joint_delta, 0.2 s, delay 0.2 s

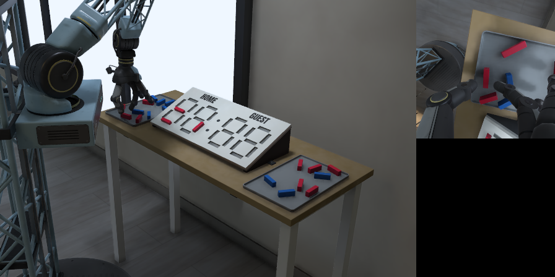R joints -37 50 43 116 129 -39 -114, 236 534 55, -5 -5 -100, 67 74 -7, 34, tips 0 -30 176, 30 125 157, 0 27 178, -30 117 163. Torso joints 523. Base. Camera 331 -1405 822, 11 90 -43, 99 -12 1

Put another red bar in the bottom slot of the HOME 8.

R489495483511477522522492t500506500i500500501m500495500r500508493 B500500500
